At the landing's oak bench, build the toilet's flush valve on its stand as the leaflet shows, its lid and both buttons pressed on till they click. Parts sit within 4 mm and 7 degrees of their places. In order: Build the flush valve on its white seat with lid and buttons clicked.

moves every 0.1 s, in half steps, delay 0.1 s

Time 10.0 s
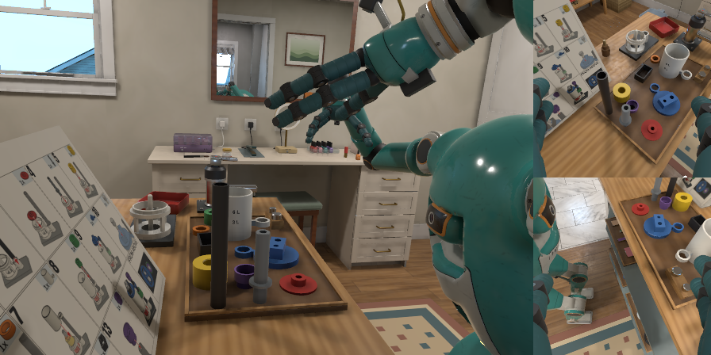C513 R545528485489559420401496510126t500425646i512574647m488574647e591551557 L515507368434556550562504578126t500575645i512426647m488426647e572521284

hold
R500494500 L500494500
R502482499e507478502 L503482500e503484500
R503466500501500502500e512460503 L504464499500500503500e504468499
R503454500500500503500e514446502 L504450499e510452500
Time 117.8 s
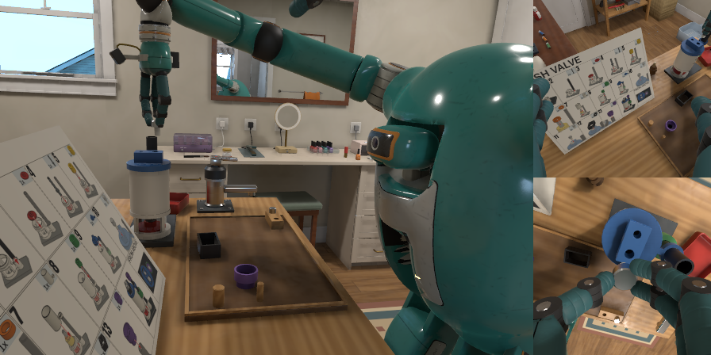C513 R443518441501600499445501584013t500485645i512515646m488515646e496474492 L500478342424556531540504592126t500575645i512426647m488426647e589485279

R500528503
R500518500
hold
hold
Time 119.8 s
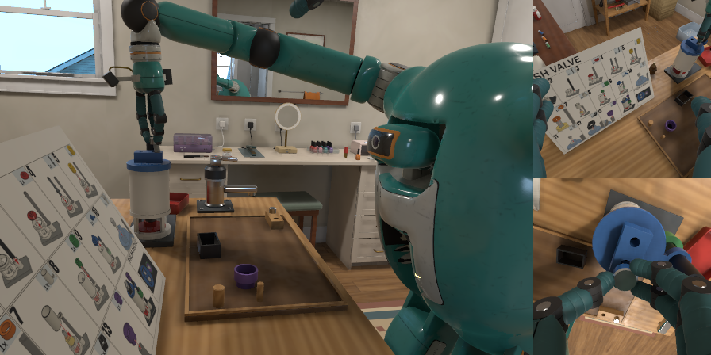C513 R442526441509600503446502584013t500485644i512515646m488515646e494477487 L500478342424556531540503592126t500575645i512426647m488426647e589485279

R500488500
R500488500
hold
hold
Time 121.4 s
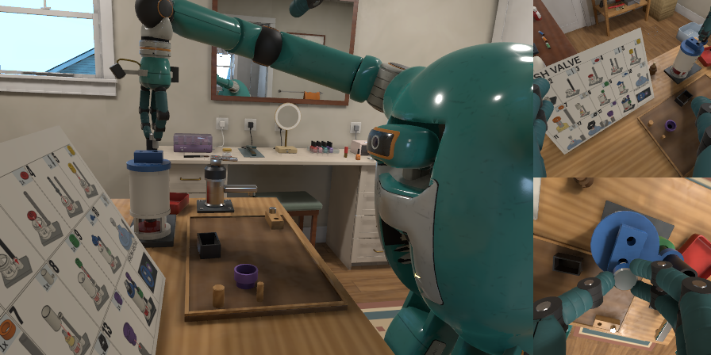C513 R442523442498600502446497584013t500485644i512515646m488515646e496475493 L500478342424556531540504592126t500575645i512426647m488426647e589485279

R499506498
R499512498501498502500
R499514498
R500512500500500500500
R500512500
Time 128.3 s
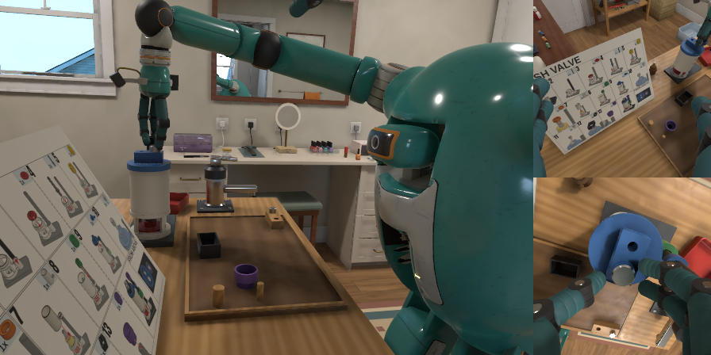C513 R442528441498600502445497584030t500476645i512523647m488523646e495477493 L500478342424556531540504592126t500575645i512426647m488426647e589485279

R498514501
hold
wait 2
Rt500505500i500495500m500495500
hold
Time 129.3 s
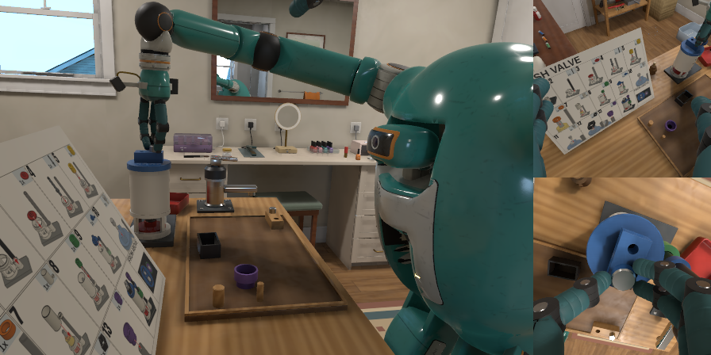C513 R442529441498600502445497584018t500482646i512516647m488517647e495478494 L500478342424556531540504592126t500575645i512426647m488426647e589485279

Ri500498500
Rt500511496i500494497m500492497
Rt500520492i500488495m500486495
Rt500520492
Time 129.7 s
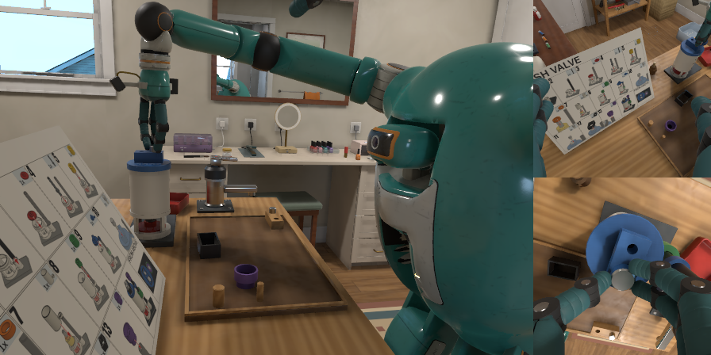C513 R442529441498600502445497584014t500484645i512514646m488516646e495478494 L500478342424556531540504592126t500575645i512426647m488426647e589485279

R500498500t500518492i500488495m500486495
R500492500
R500490500t500517493
hold
hold
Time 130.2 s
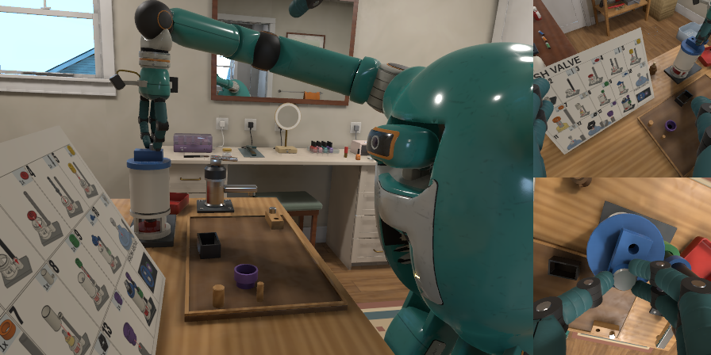C513 R442528441498600502445497584014t500484645i512514646m488516647e495477494 L500478342424556531540504592126t500575645i512426647m488426647e589485279

hold
R500506500e501494502
R500510500
R500508500t500518492i500487495m500485494
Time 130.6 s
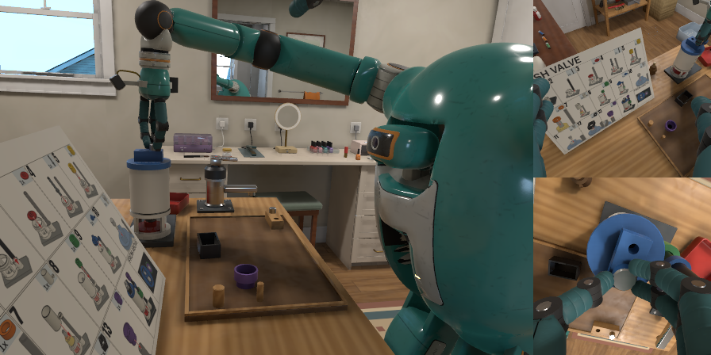C513 R442529441498600502445497584014t500484645i512514646m488516647e495477494 L500478342424557531540504592126t500575645i512426647m488426647e589485279

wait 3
R500500500t500509497i500493498m500492498
Rt500500501i500499500m500499500
Rt500499500i500501500m500501500
R502498499t500498500i500503500m500503500
R506484501500502500500t500497499i500504499m500504499
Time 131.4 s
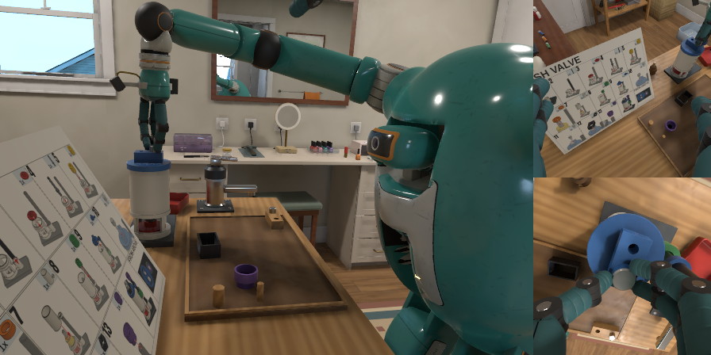C513 R442529441498600502445497584018t500482646i512516647m488517647e495477494 L500478342424556531540504592126t500575645i512426647m488426647e589485279

R515472507500504500500t500497499
R544482522498510501500i500503500m500502500
R573504538497514500500
R585520549499516498500t500499500
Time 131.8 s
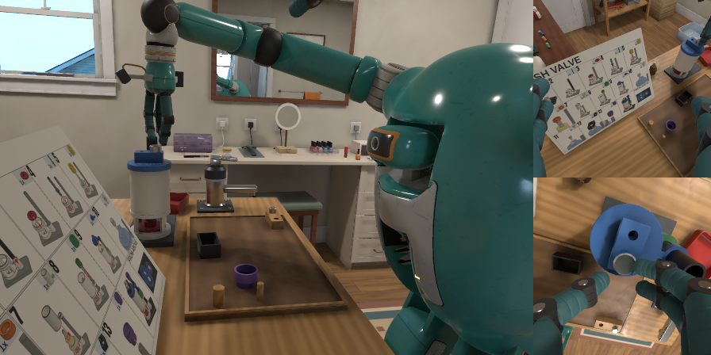C513 R451526445497600502451497587024t500479645i512520646m488521647e499475503 L500478342424556531540504592126t500575645i512426647m488426647e589485279

R587526548499516498500
R589532544499516498500i500501500e543496575
R589534544498514497500
R587534545498512497500
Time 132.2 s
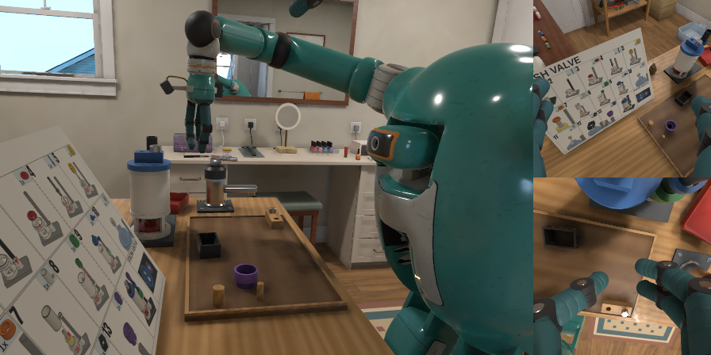C513 R467532454497600502460497592025t500479645i512520646m488521647e508474520 L500478342424556531540504591126t500575645i512426647m488426647e589485279

R587538548498512497500
R585538545499514498500
R584540543500514497500
R584546543500514497500
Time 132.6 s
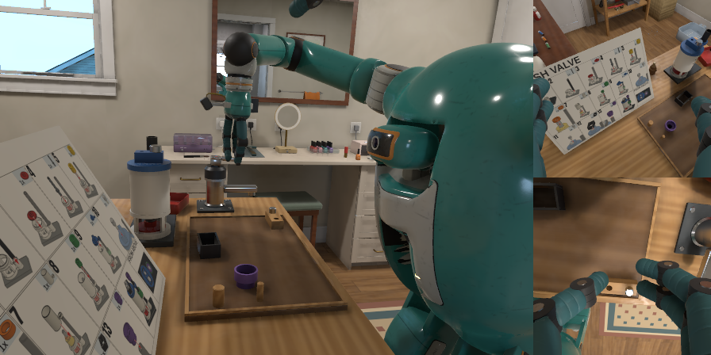C513 R486540464498600501470499595026t500478645i512521646m488521647e519476533 L500478342424556531540504591126t500575645i512426647m488426647e589485279

R580552541499514498500
R568562535499514498500
R552570527499512498500
R529562516499506498500
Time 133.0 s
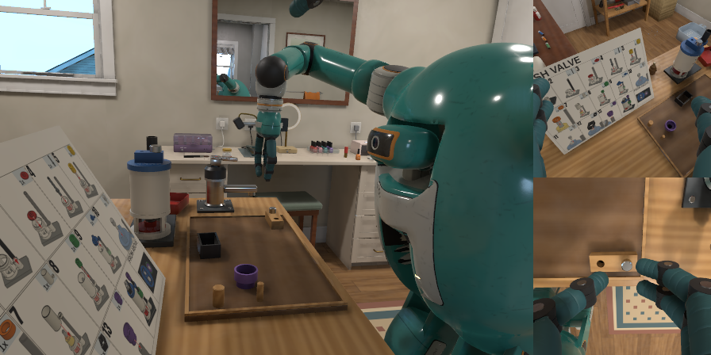C513 R502552472498600501480499598026t500478645i512521646m488521647e528479540 L500478342424556531540504591126t500575645i512426647m488426647e589485279

R512546506499504498500
R503524500
hold
R500500500
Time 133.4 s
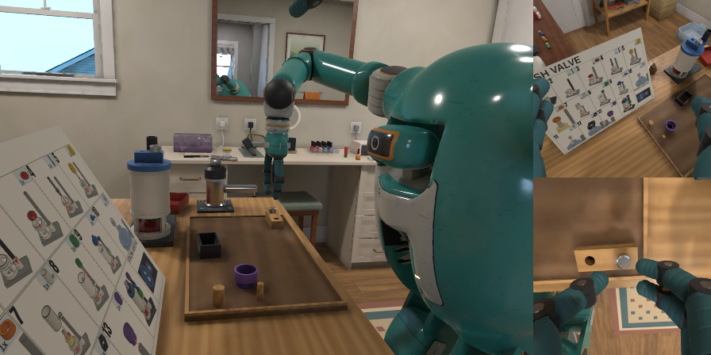C513 R505561473499600500482500598026t500478645i512521646m488521647e528481541 L500478342424556531540504592126t500575645i512426647m488426647e589485279

hold
R500502500
R500516500
R499530498e488506494
R499536498
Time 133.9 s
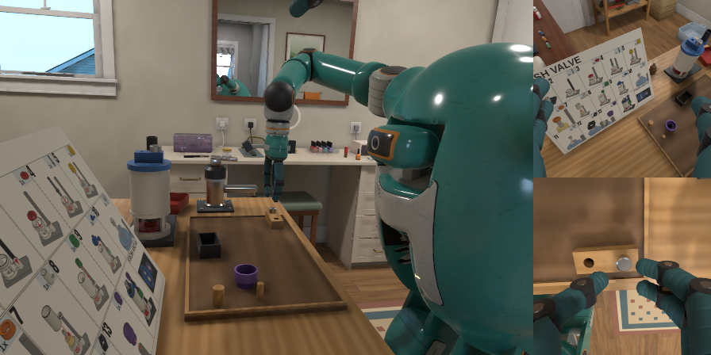C513 R505564473499600500482500598026t500478645i512521646m488521647e527482540 L500478342424556531540504592126t500575645i512426647m488426647e589485279

R500536500
R501530502
R500520500
hold
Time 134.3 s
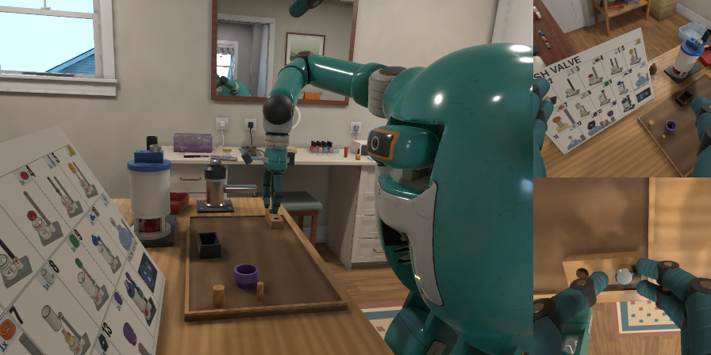C513 R504570473499600500482500598026t500478645i512521646m488521647e525484539 L500478342424556531540504592126t500575645i512426647m488426647e589485279

R500502500
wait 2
Rt500504500i500495500m500495500
hold
Rt500504500m500495500
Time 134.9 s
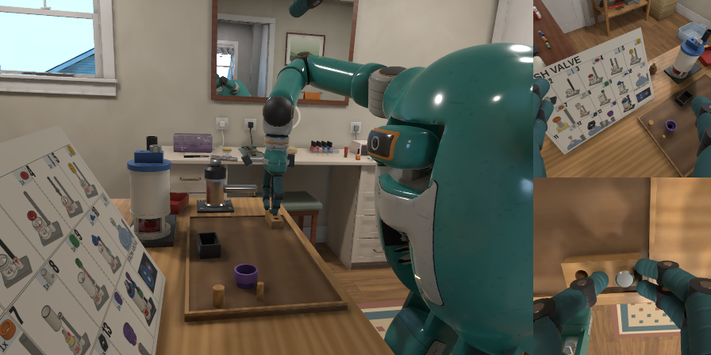C513 R504571473499600500482500598022t500480645i512519646m488519647e525484539 L500478342424556531540504592126t500575645i512426647m488426647e589485279

Rt500504500i500495500m500495500
Rt500504500i500495500m500495500
Rt500504500i500495500m500495500
Rt500501500i500495500m500495500
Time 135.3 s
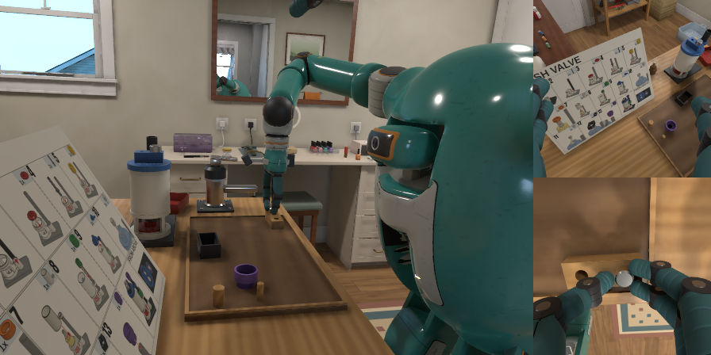C513 R504571473499600500482500598011t500485645i512513647m488513647e525484539 L500478342424556531540504592126t500575645i512426647m488426647e589485279

Rt500504498i500497498m500496498
Rt500513494i500490495m500490495
Rt500521489i500484492m500484492
R500490500t500523488i500483492m500483492
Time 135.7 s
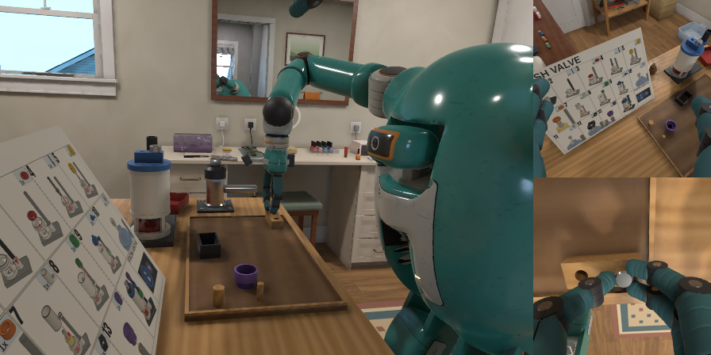C513 R504571473499600500482500598007t500487644i512511646m488511646e525484539 L500478342424556531540504592126t500575645i512426647m488426647e589485279

R500472500t500521489i500484493
R499452496t500520490
R499434488500498500500
R499424471500496500500
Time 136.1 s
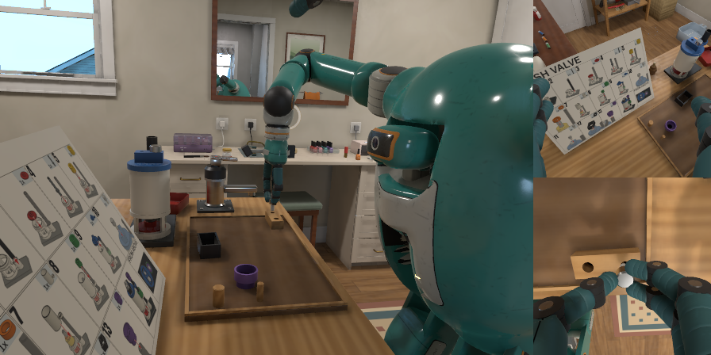C513 R504561472499600500482500598006t500488644i512511646m488511646e527481540 L500478342424556531540504592126t500575645i512426647m488426647e589485279

R494422448500494500500
R486428426502492499500e445476451
R476436416502490499500e433476432
R466444416500490500500
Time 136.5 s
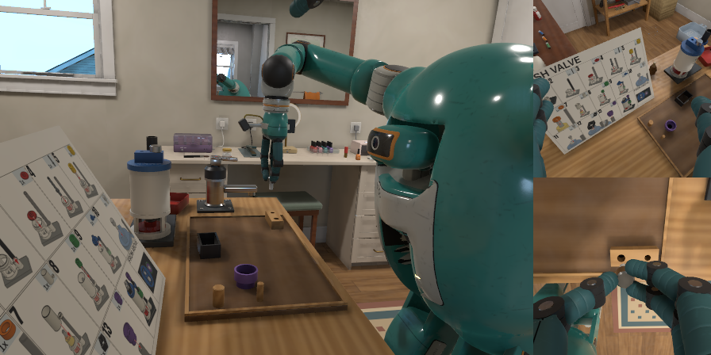C513 R501544455499600500475499597006t500488644i512511646m488511646e517476530 L500478342424556531540504592126t500575645i512426647m488426647e589485279

R457448418499490498500
R447448420500488500500
R438452426500488500500
R428454436500488500500
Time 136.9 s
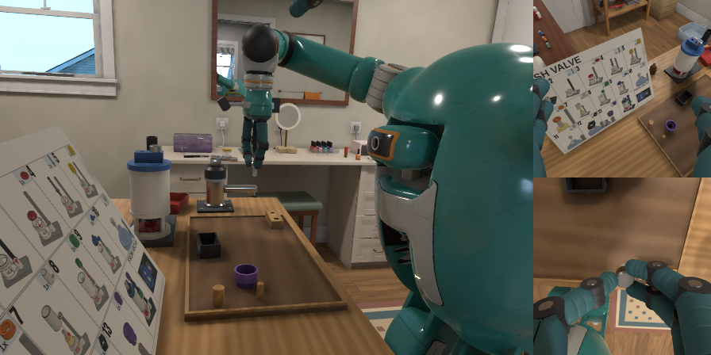C513 R490534441500600500468500595006t500488644i512511646m488511646e505473514 L500478342424556531540504592126t500575645i512426647m488426647e589485279

R419456443498488501500
R413456455498488501500e476490441
R406458467498488501500e481490444
R403462482501488502500e484494447
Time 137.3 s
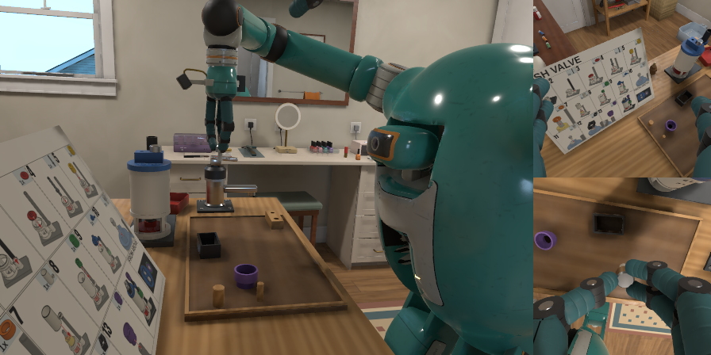C513 R472524431501600499459501591006t500488644i512511646m488511646e499471501 L500478342424557531540504592126t500575645i512426647m488426647e589485279

R398464496501488502500e486498451
R396472507500488503500e487504455
R398474520500488503500e488504457
R402484532501488502500e492504459
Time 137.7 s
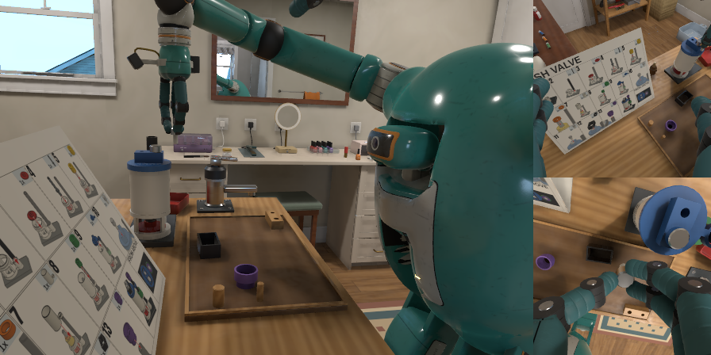C513 R450517432501600499451501587006t500488644i512511646m488511646e496472490 L500478342424556531540504592126t500575645i512426647m488426647e589485279

R409492542501490502500
R431502538500492503500
R463522524
R485530511501498502500
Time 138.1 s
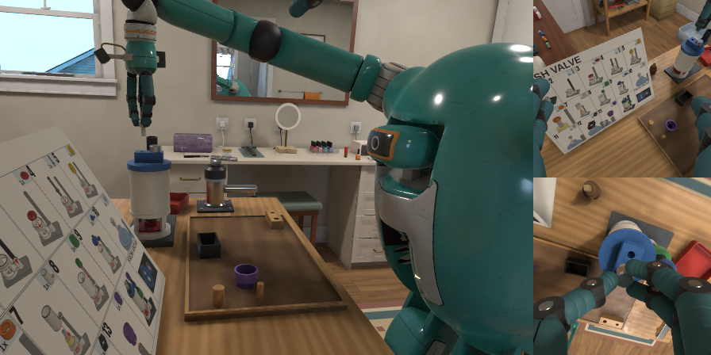C513 R436519439501600499446502584006t500488644i512511646m488511646e494474484 L500478342424556531540504592126t500575645i512426647m488426647e589485279

R496530505
R498524501
R498512501
hold
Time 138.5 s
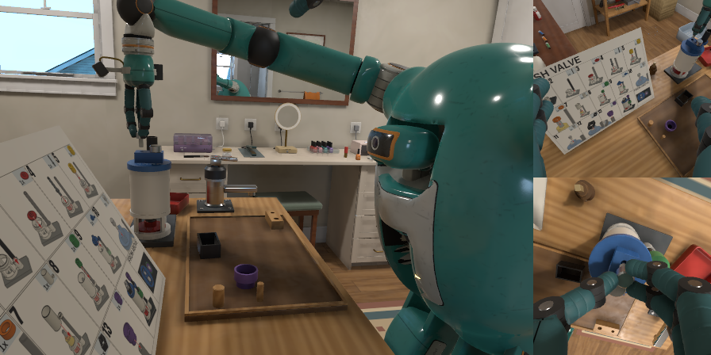C513 R435523440501600499445501584006t500488644i512511646m488511646e494476485 L500478342424556531540504592126t500575645i512426647m488426647e589485279

hold
hold
R500502500501500502500
R502504499
R502504499504500502500
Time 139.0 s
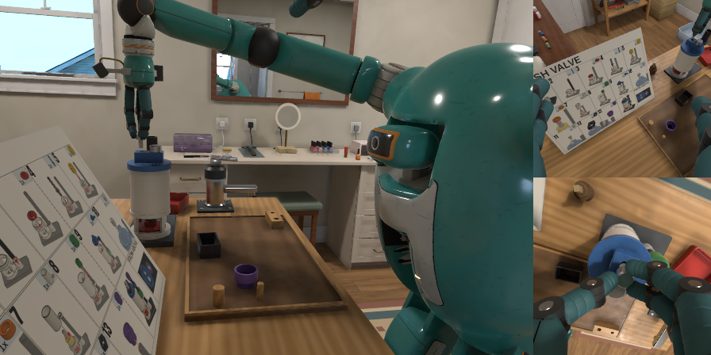C513 R435524440500600500445500584006t500488644i512511646m488511646e494476486 L500478342424556531540504592126t500575645i512426647m488426647e589485279

R501504502504500502500
R502504499504500502500
R500506500
R500510500
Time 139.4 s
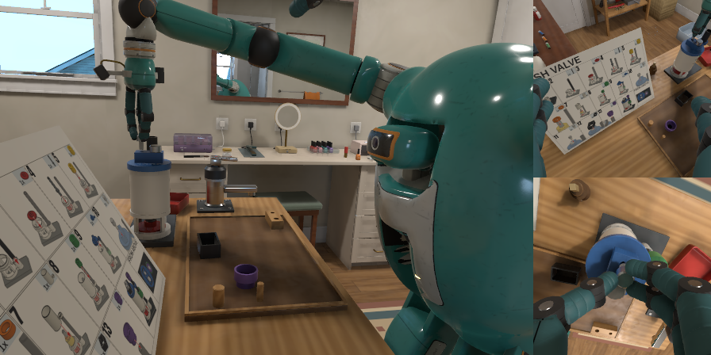C513 R436525440498600503446497584006t500488644i512511646m488511646e494476485 L500478342424556531540504592126t500575645i512426647m488426647e589485279

R500512500
R500510500
R500508500
R500506500
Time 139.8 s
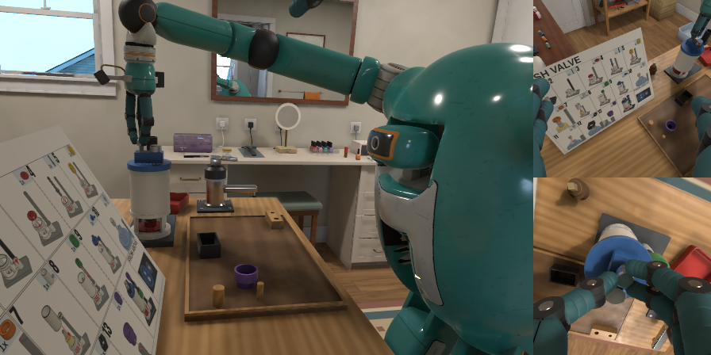C513 R436527440498600503446497584006t500488644i512511646m488511646e493478486 L500478342424556531540504592126t500575645i512426647m488426647e589485279

hold
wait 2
R500504500501500502500
R500508500503500500500
R500510500
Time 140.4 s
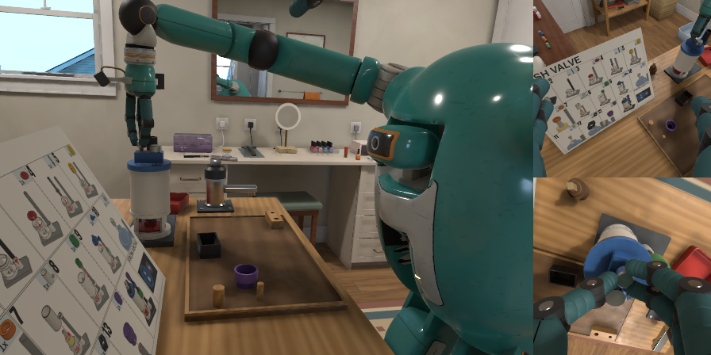C513 R435528440498600503446496584006t500488644i512511646m488511646e493478486 L500478342424556531540504592126t500575645i512426647m488426647e589485279

R500510500
hold
R500502500
hold
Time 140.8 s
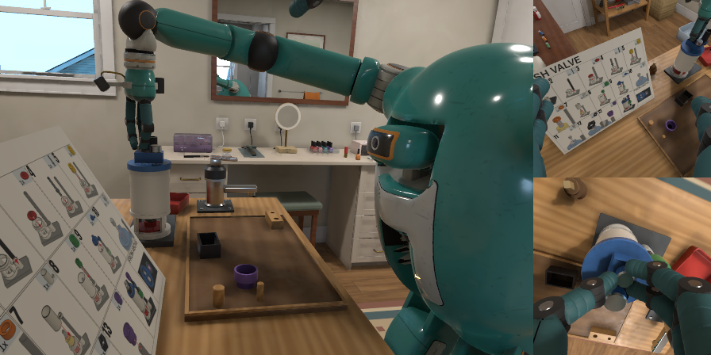C513 R435529440498600504446496584006t500488644i512511646m488511646e493479486 L500478342424556531540504592126t500575645i512426647m488426647e589485279

hold
Rt500510496i500491497m500491497
Rt500499500i500499500m500499500
Rt500499500i500501500m500501500
Rt500498500i500503500m500503500
Rt500497500i500504500m500504500
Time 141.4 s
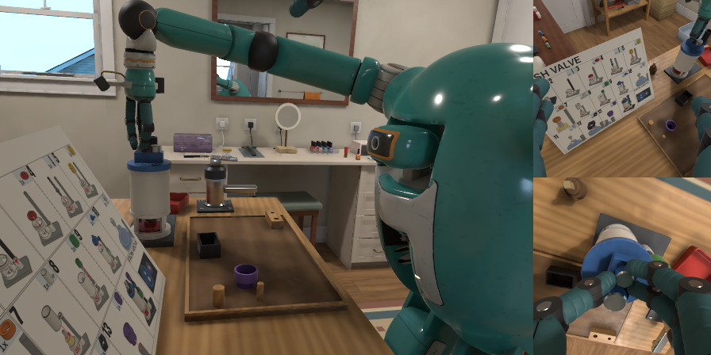C513 R435529440498600504446496584011t500485644i512513646m488513646e493479486 L500478342424556531540504592126t500575645i512426647m488426647e589485279

hold
Rm500503500
Ri500502500m500503500
Rt500498500i500503500m500503500
Rt500498501
